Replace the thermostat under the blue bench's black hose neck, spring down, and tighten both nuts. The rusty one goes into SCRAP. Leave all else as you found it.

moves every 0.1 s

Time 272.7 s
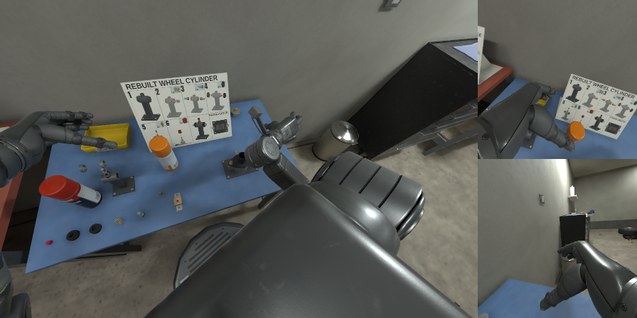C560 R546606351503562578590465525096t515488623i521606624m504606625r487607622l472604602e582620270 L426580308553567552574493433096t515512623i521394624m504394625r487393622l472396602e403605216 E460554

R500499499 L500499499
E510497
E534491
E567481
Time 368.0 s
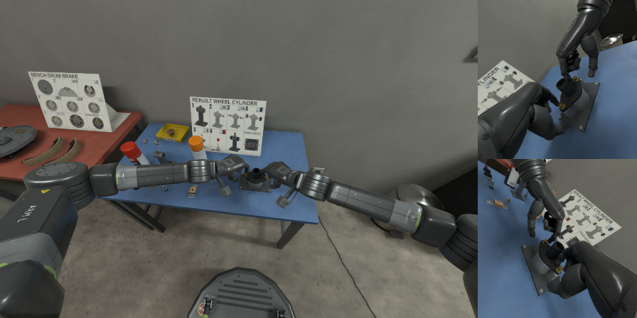C550 R525638337483596524444471578022t515521625i515573626m506543574r490541566l478539559e612584265 L499638344522596519426529439023t515479624i515427626m506456574r491460566l479461560e399576295 E507540

R509499502 L504499490
R510499500 L503499489
R511499500 L501499488
R512499500i499497499 L500499489i501505499
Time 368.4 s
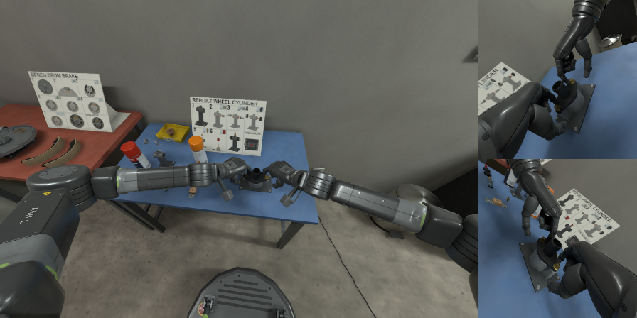C550 R527638338482596523444471577024t515521625i516576626m506543574r490541566l478539559e613583263 L500638341522596519426529439024t515479624i514423626m506456574r491460566l479461560e398578294 E507540

R512499498i499494499 L497499490i501507499
R512499495i498491499 L494500491i500508498
R510499492i499488499 L491500495i500507499e493496496
R505499489i500485498 L491499499i500504499e493494497
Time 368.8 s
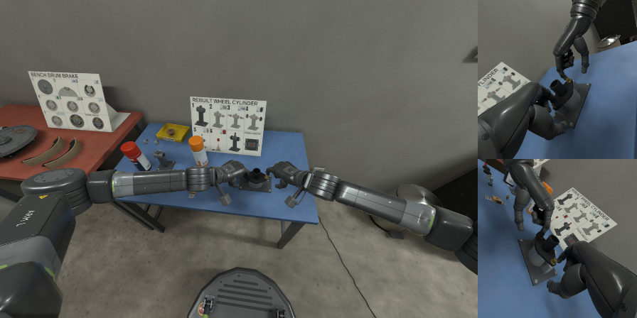C550 R531638337483596524444471577025t515521624i513578626m506543574r490541566l478539559e615582261 L498639337522596519426529439021t515479624i515430625m506456574r491460566l479461560e396579292 E507540

R497499489i502487498 L492498503i500500501e495494499
R492499492i501497500 L493499505i500498501e497496500
R490500496i500503501 L496499509e500496502
R489499499i500505501 L499499510i500499500e503496504
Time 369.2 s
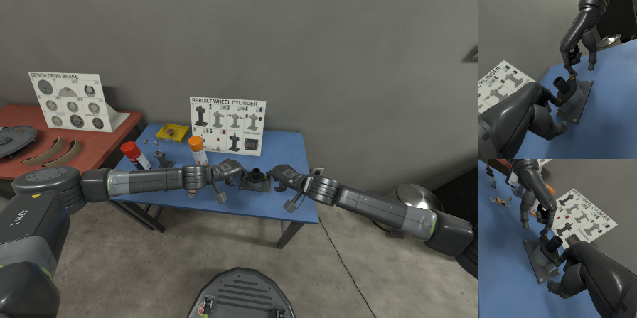C550 R529639334483596524444471578020t515521625i515569625m507543574r490541566l478539559e615584261 L495638339522596519426529439021t515479624i516430625m506456574r491460566l479461560e395577293 E507540

R489499502 L502499510i499497500e505496506
R490499504e493501510 L504499510
R492499507 L507499508i499494500
R496498509 L509498504i499496500
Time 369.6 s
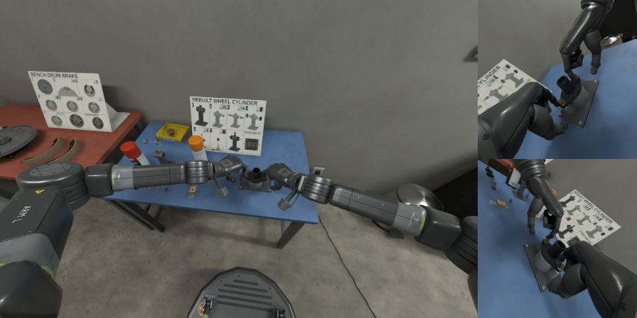C550 R525638335483596524444471578022t515521625i515572625m506543574r490541566l478539559e612584264 L497638343522596519426529439022t515479624i515428625m506456574r491460566l479461560e397575295 E507540

R500499509 L509499498i500498500
R504498509 L507499494i500501500
R504499507 L504499491
L503498489i500502500
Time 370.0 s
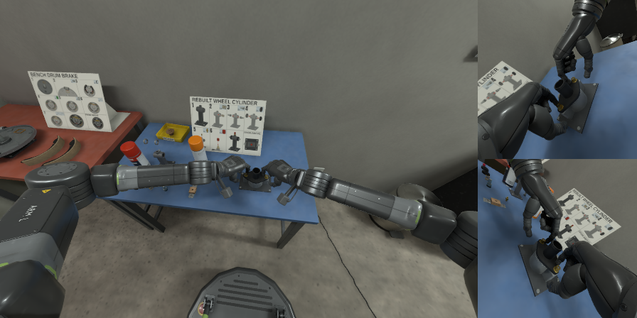C550 R526638339483596524444471578022t515521625i515572625m506543574r490541566l478539559e612583265 L499638342522596519426529439023t515479624i514425625m506456574r491460566l479461560e399577295 E507540

L501499488i501503500
L499499488i501505500
L497500489i502507500
L494500490i502510499
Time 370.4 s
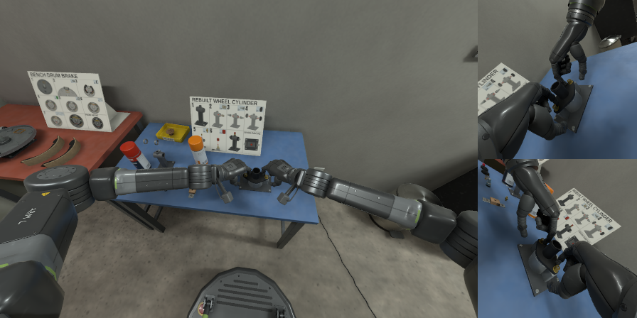C550 R526638339483596524444471578022t515521625i515572625m506543574r490541566l478539559e611583265 L500638338522596519426529439024t515479624i515423626m506456574r491460566l479461560e397578294 E507540

L491500494i501509499
L490499498i500505499
L491499503i499499500
L494499506i499497500
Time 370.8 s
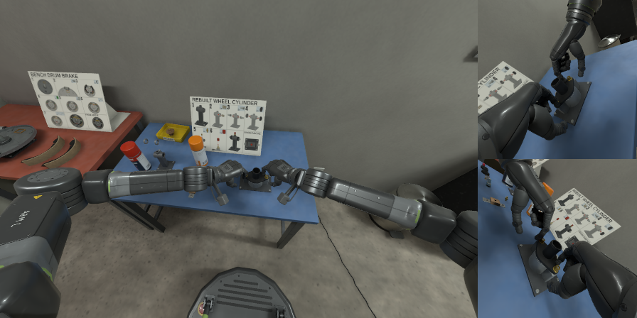C550 R526638339483596524444471578022t515521625i515572625m506543574r490541566l478539559e612583266 L497638337522596519426529439020t515479624i516432625m506456574r491460566l479461560e395577292 E507540

L497499509i499496500
L499499510
L501498510
L504498510i500497501
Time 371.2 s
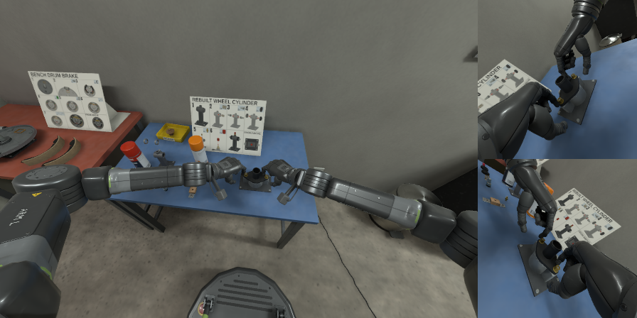C550 R526638339483596524444471578022t515521625i515572625m506543574r490541566l478539559e612583266 L495638341522596519426529439021t515479624i515430625m506456574r491460566l479461560e395576293 E507540

L507499507i500498501
L509499504
L511499499
L510499497
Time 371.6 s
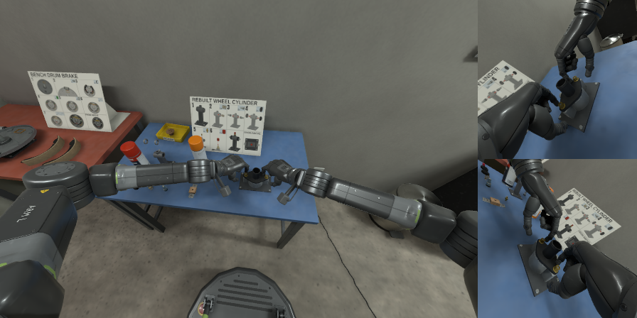C550 R526638339483596524444471578022t515521625i515572625m506543574r490541566l478539559e611583266 L499638343522596519426529439022t515479624i515427626m506456574r491460566l479461560e399576295 E507540

L507499496i500501500
L504499497
hold
hold
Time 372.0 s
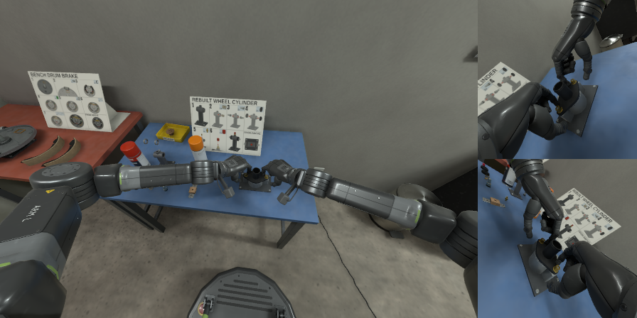C550 R526638339483596524444471578022t515521625i515572625m506543574r490541566l478539559e611583266 L501638343522596519426529439022t515479624i515428626m506456574r491460566l479461560e400577296 E507540

hold
Rt500506500i500495500 L500496499
R500498499500501500500 L500493499
R500498500498502499500t500505500i500495500 L499488500e499489503
R499498501496504498500t500502499i500497499 L496485500499500501500
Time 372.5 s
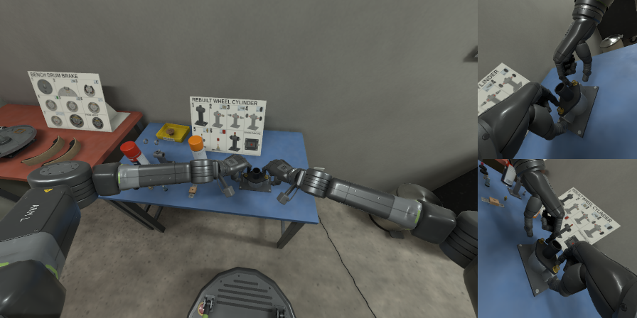C550 R526638339483596523445472579015t515527625i515569626m506543574r490541566l478539559e611583266 L501636343522596519426529439022t515479624i515428626m506456574r491460566l479461560e399576296 E507540

R498496503492508495500t500505498i501493498m500500498r500500498l501500499 L487485503496500504500
R497495504489511494500t500509497i501490497m500500497r500500497l501500497 L477489506493500508500
R496495505487513493500m500500497r500500497 L467492510490500512500
R496495504487513493500t501506499i501492498m500500497r500500497l501500497 L463495510489500514500
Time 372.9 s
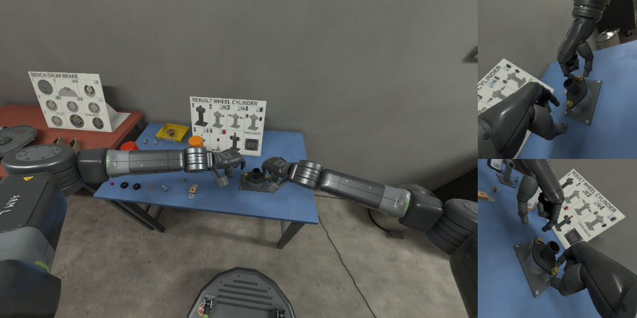C550 R525637341493599511455487588004t516534622i516563624m507543571r490541563l479539557e606581272 L492632345513599510424517437022t515479624i515428626m506456574r491460566l479461560e398563298 E507540

R497495503489511494500t500503500m500500497r500500497 L468495508490500512500
R498495502493508495500t500502500i500495499m500500497r500500497l500500498 L477496505493500508500
Rt500503500i500495499m500500497r500500497l500500498 L489498501496500504500
R500497500499501499500m500500497l500500498
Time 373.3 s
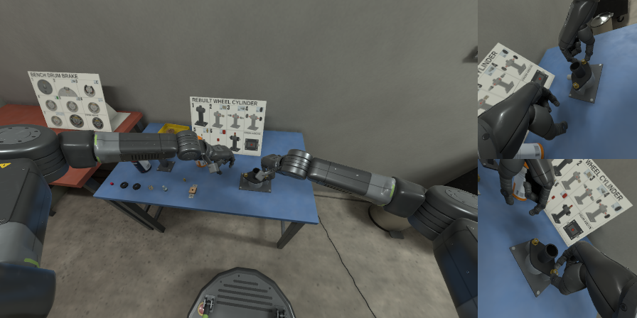C550 R524636341500600500465500594001t515536622i516559623m507543568r490540560l479540554e601580278 L482631347501600500423501436022t515479624i515428626m506456574r491460566l479461560e397554299 E507540

Rt500501500i500499500m500500497r500501497l500501498
Rt500500501m500501498r499501498
Rt500499501i500501501m500501500r499502500l500501500
Rt500499501m500500502r500501502l500500502
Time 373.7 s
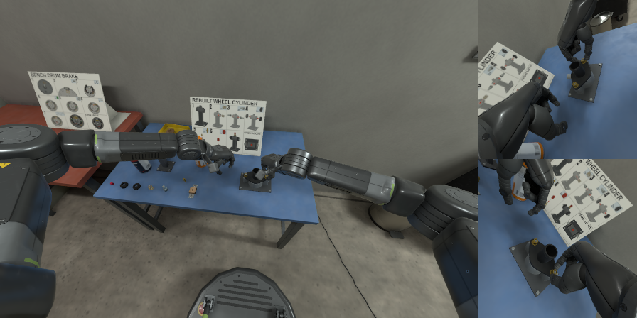C550 R524636342500600500465500594003t515535624i516560624m507544565r490542558l479541553e601579278 L482631347501600500423500436022t515479624i515428626m506456574r491460566l479461560e397554299 E507540

Rt500499500m500500503r500500503
R501499499t500494501i499504501m499499509r500498508l501498507
Ri499505501 L501499500
hold
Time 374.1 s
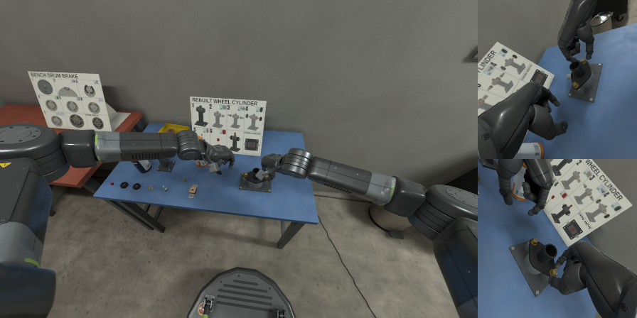C550 R525636342500600500465500594009t515530625i515565626m506543574r490540566l479539559e601579278 L482631347501600500423500436022t515479624i515428626m506456574r491460566l479461560e398554299 E507540

Rm500501501l500500501
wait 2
Rt500507500i501494500
R500500499
Rt500506500i501493500
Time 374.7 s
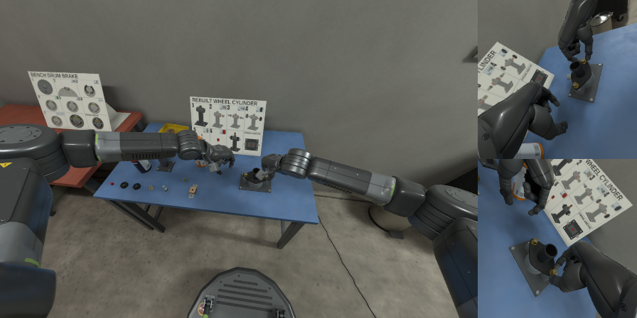C550 R525636342500600500465500594003t515535625i516561626m506544574r490540566l479539560e601579278 L482631347501600500423500436022t515479624i515428626m506456574r491460566l479461560e398554299 E507540

Rt500506500i500494500
Rt499506500i500493500
Rt500506498i501493498
Rt502517493i503483492m500500497r500500497l500501498
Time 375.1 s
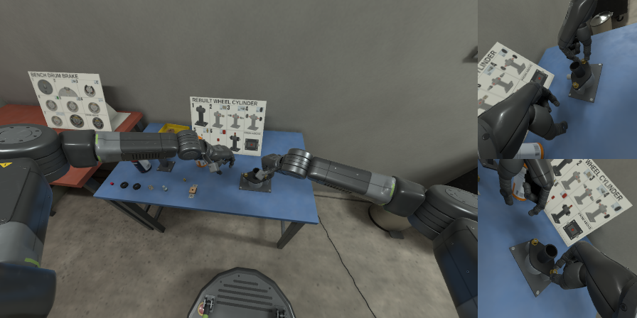C550 R525636342500600500465500594000t515537625i516558627m506544574r490540566l479539560e601579278 L482631347501600500423500436022t515479624i515428626m506456574r491460566l479461560e398554299 E507540

Rt503526487i505473486l501500497
R501499499500503500500t503528487i505472486m500500497r500500497l501500497
R500499499500506500500m500500497r500500497l501501497
R500499499500511500500i505472486m500500497r500500497l501500497
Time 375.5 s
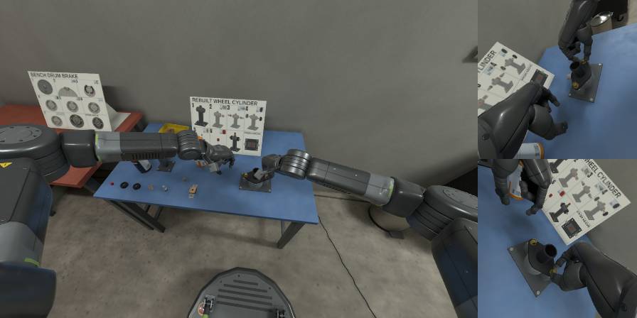C550 R525636342500600500470500595000t515538624i517557626m506544570r490540562l479540556e601580278 L482631347501600500423500436022t515479624i515428626m506456574r491460566l479461560e398554299 E507540

R500499499500515500500m500500497r500500497l500500498
R500499499500519500500t504528487m500500497r500501497l500500498e490505505
R501499499500521500500
R501499499500521500500t507528488m500500497r500501497l500501498
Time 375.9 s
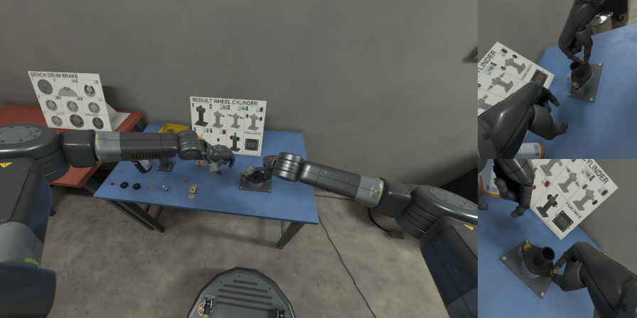C550 R524637341500600500496500600000t512538624i516557625m506544566r490541559l479540553e597582279 L482631347501600500423500436022t515479624i515428626m506456574r491460566l479461560e398554299 E507540

R502499499500521499500
R502499499500521499500m500500497r500501498
R502499499500520499500t510528487i505473487m500501498l500501499
R502499499500516500500
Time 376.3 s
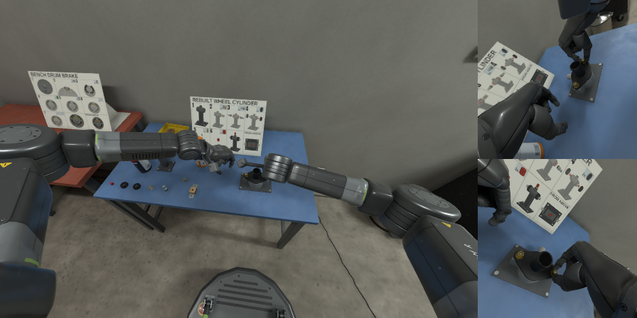C550 R524636342500600500523500597000t510538624i517557625m506545563r490542556l478541552e591586281 L482631347501600500423500436022t515479624i515428626m506456574r491460566l479461560e398554299 E507540

R502499499500510500500t512528487r499501499l500501499
R502499498500505500500
hold
Rt514528487r500501500
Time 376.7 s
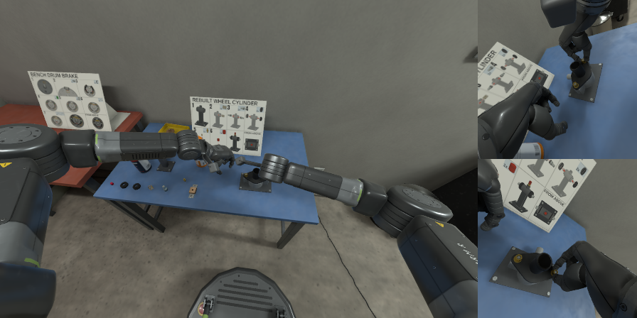C550 R524637342499600501530500595000t509538624i517557625m506545563r490542556l478542551e589587282 L482631347501600500423500436022t515479624i515428626m506456574r491460566l479461560e398554299 E507540

hold
hold
R502498499t508515495i502486495 Lt500495500i500506500
Rt499500500i500499500e500495503
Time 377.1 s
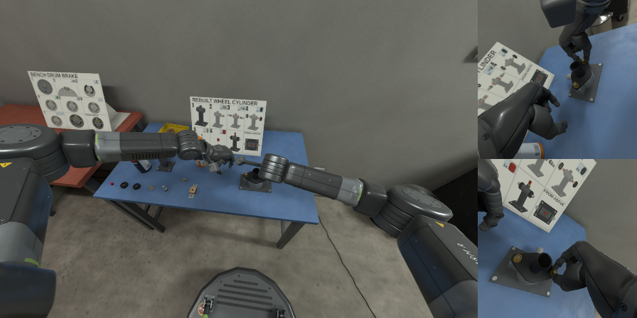C550 R524636341500600500530500595000t510538624i518557626m506545563r490543556l478542551e589587282 L482631347501600500423500436018t515476624i515431626m506456574r491460566l479461560e398554299 E507540

R502496499t499499500i499501500 L502499498500498501500
R502494499t500499500i499501500 L503499498500494501500t500498500i500504499e503499502
R502490499t501498499i500501499 L506499498500489500500t501494499i501508498m500500498r500500498l500499498
R503486498501499500500t501498500i500501499 L508498498500485500500t500499500i500499500m499500500r499500500l500499500
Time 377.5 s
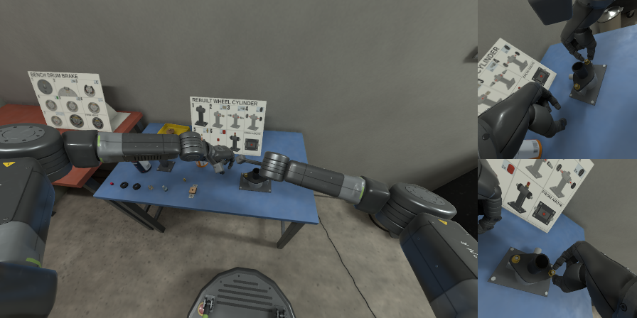C550 R525635341500600500530500595001t509536624i517560626m506545563r490543556l478542551e589585283 L483631347500600500428500430011t515472624i516437625m506456574r491460565l479461559e399554300 E507540

R504484496503496500500t502491500i499508499m500498503r500498503l500499503 L510499498500481500500m500500501
R508485494505493500500t503488501i498511500m500500506r500499503 L510499498501480500500i499496501m500500501l500500501
R512486492508489501500t504490500i498508500m500500506r500498506l501498506 L511499498501480500500r500500501
R515488489510486502500t503495500m500500506r500500504 L510499498500480500500
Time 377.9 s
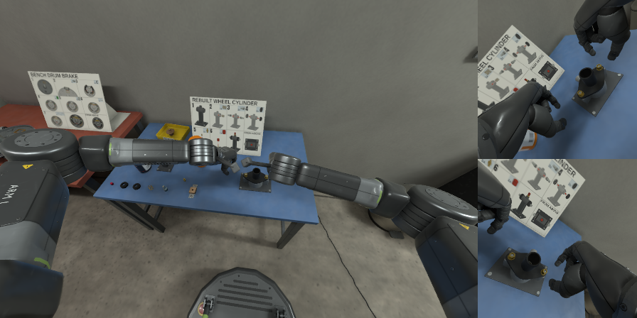C550 R527629340499600507522493597017t513525624i516569625m506544568r490541560l478540555e596583280 L487631346500600500449500414013t515473624i515434626m506456574r490460566l478461560e402559302 E507540

R517488487511485502500m500500502r500500502l500500503 L510499497500480500500e518506509
R517488487511485501500m500500502r500500502l500500502 L510498498500480500500
R517488488511485501500m500500502r500500502 L510498498500480500500
R517489488511485502500r500500502 L510499498500480500500
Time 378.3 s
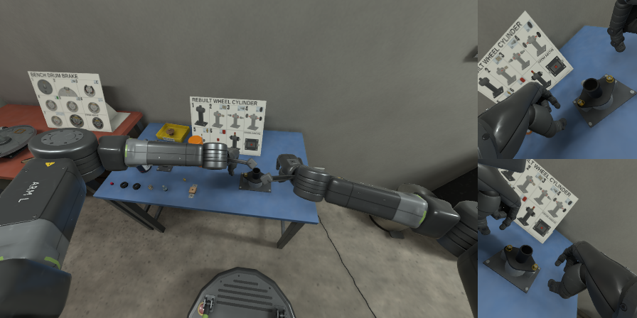C550 R535624335494597523499477597019t514523624i515570625m506544572r490541564l478539558e609581269 L491631346500600500478500402013t515473624i515434626m506456574r490460566l478461560e409561305 E507540

R517489488511484502500m500500502r500500502l501500501 L509500498500480500500
R517489487511484502500t501500500m500500502 L509499498500480500500
R517489488511485502500r500499501 L509499498500480500500e526504508
R517489488511485502500r500499501 L510499497500480500500
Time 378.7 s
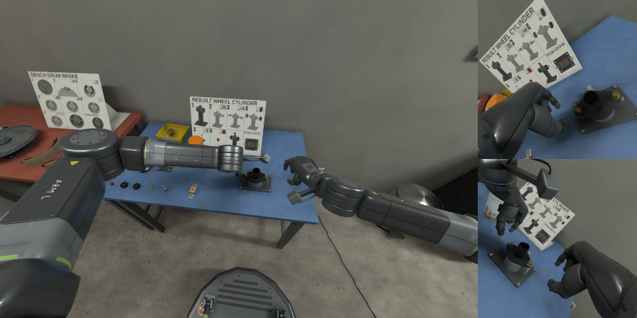C550 R541620331485592536479462590019t515523624i515570625m506544574r490540566l479539559e621577255 L495631345501600500506500400013t515473624i515434626m506456574r490460566l478461560e418564308 E507540

R516488488511485502500 L509499498500480501500
R516488488511484502500 L509499498500480501500
R516488489511485502500 L509499498500480500500
R516489490511486501500 L509499498500480500500
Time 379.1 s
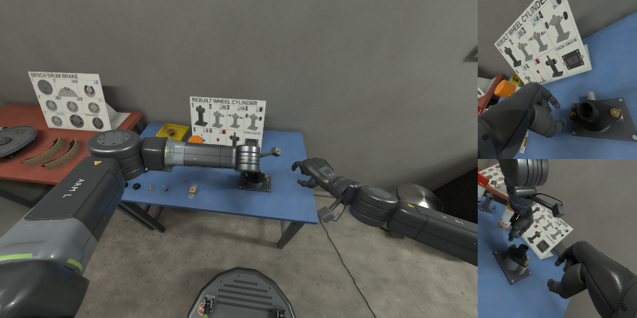C550 R547615327475586545463448577019t515523624i515570625m506544574r490540566l479539559e629571241 L499631345500600500534500406013t515473624i515434626m506456574r490460566l478461560e428567310 E507540

R512492491509489501500 L508500498500480500500
R507495493506492501500 L508499498501480500500e527504501
R503497497 L507500498500482500500
L507502498500484500500
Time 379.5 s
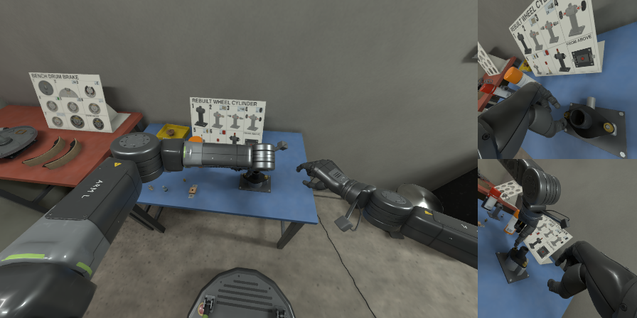C550 R550614326469582549456443569019t515523624i515570625m506544574r490540566l479539559e631570234 L502632345500600500557500418013t515473624i515434626m506456574r490460566l478461560e438569311 E507540

R499499500500499500500 L504508499500489500500
L502510499500494500500
R499498499500500500500 L500510500
L500507499
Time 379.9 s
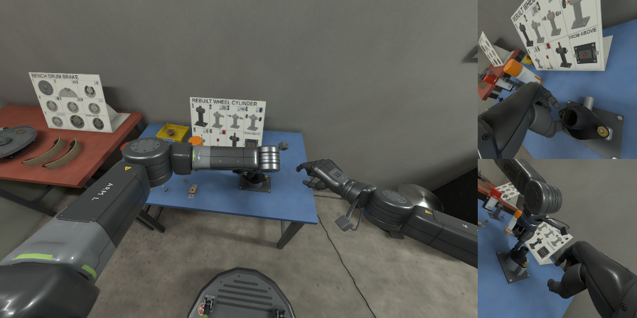C550 R550614326469582548456443569019t515523624i515570625m506544574r490540566l479539559e631569234 L503635344500600500564500423013t515473624i515434626m506456574r490460566l478461560e443573310 E507540

L499503499
R499499499
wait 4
R498499499 L499498500
L498498500
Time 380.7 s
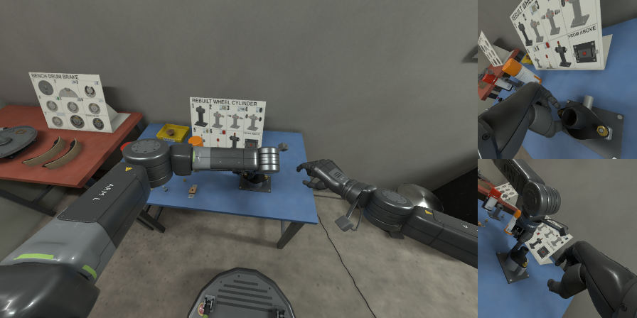C550 R550614326469582548456443569019t515523624i515570625m506544574r490540566l479539559e631569234 L503637344500600500564500423013t515473624i515434626m506456574r490460566l478461560e443573310 E507540

hold
hold
hold
Lt499495500i500506500
R499499500 L499500500
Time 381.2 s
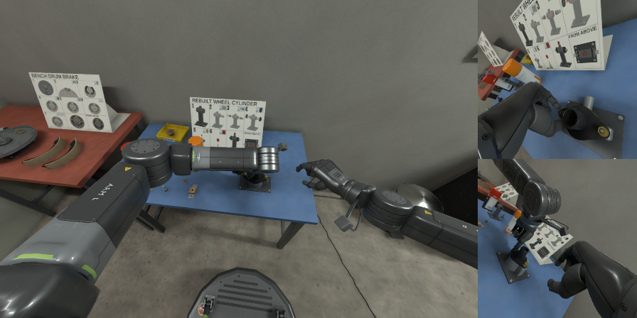C550 R550614326469582548456443569019t515523624i515570625m506544574r490540566l479539559e631570234 L503636345500600500564500423009t515470624i515437626m506456574r490460566l478461560e443573310 E507540

Lt500495500i501506500
L499500500t500496500i501506500
Lt500496500i500506500
Lt500496500i500501499
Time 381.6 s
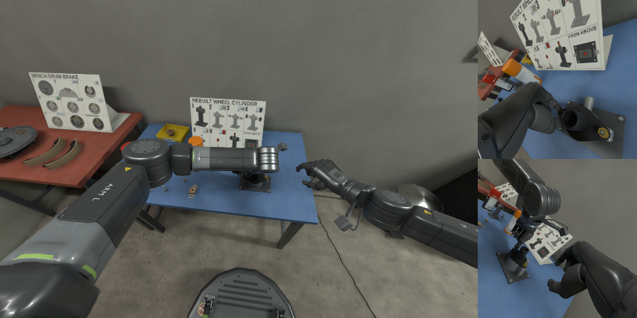C550 R550614326469582548456443569019t515523624i515570625m506544574r490540566l479539559e631570234 L503637345500600500564500423002t515466624i516441626m506456574r490460566l478461560e443573310 E507540

Lt500499500i500504499
Lt501490496i502514495m500500499r500500499l501500499
L500499500500502500500t502480492i504524490m500500497r500500497l501500497
L500499499500505500500t503473488i506530485
L500499499501510500500t503474489m500500497r500500497l501500497
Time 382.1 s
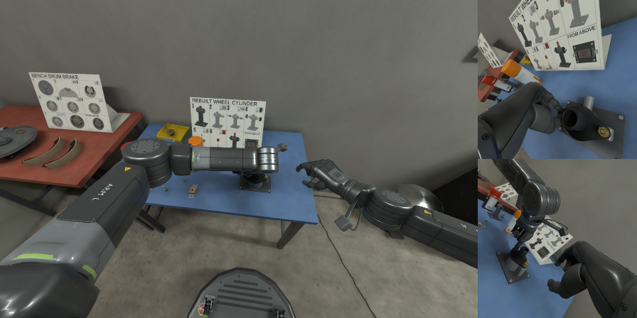C550 R550614326469582548456443569019t515523624i515570625m506544574r490540566l479539559e631570234 L503637345500600500563500422000t515464624i518443626m506456572r490460564l479461558e442573310 E507540

L500499499501515500500m500500497r500500497
L500499499500518500500i505528486m500500497l500500498e485492502
L499499499500520499500m500500497r500500497l500500498
L499499499500520499500
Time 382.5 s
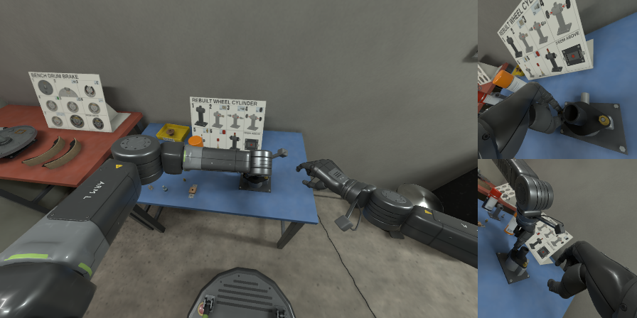C550 R550613326469582548456443569019t515523624i515570625m506544574r490540566l479539559e631569234 L503637345500600500542501409000t515464624i516444626m506456568r490460560l479460555e437571310 E507540

L500499499500519500500m500500497r500499497l500499498
L500499499500515500500
R499499499 L500499499500510500500m500500497r500499498l500499498
hold
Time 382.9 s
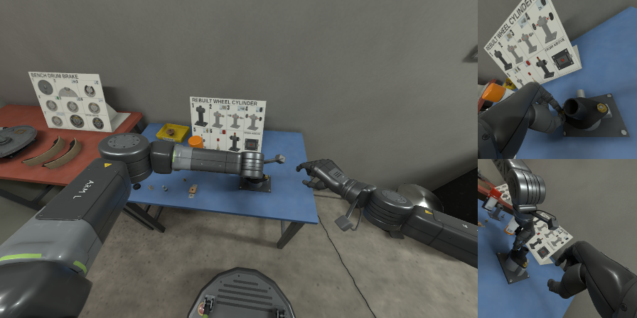C550 R550613326469582548456443569019t515523624i515570625m506544574r490540566l479539559e631569234 L503637345500600501522501403000t517464624i516444626m506456565r490459558l478459553e432569310 E507540

Lm500499498r500499499l500499498
hold
hold
L500499499500503499500t501474488m500500499r499499499
L500499499500506500500
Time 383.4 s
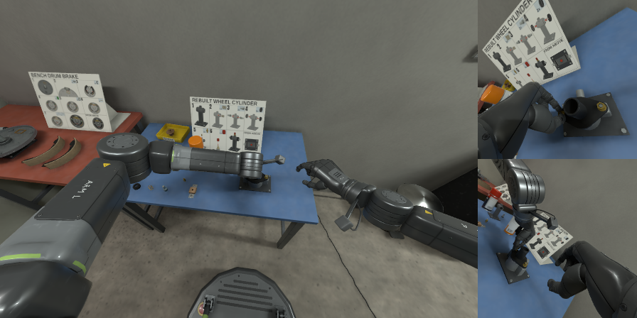C550 R550613326469582548456443569019t515523624i515570625m506544574r490540566l479539559e631569234 L503637345500600500520501402000t517464624i516444626m506455563r490458556l478458551e431569310 E507540

L500499499500511500500
L500499499500515500500e489493500
L500498499500514499500t500475489r500499500
L500498499500510499500
